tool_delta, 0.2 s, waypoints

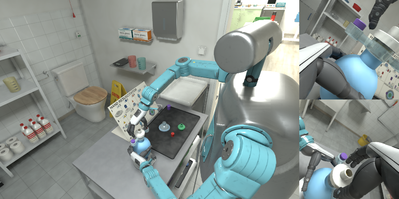R -103 665 652, 2 100 0, -83 2 -56, 64, tips 15 7 125, 24 86 126, 6 87 126. L -105 781 645, 19 18 97, 98 0 -20, 96, tips 15 12 123, 22 -98 125, 4 -102 125. Base. Camera 936, -4 57 82, 100 7 0

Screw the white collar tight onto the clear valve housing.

R499501499499499463501t500500500i500500500m500500500 L500500500500500500486t499467504i499527501m501517500 B500500500
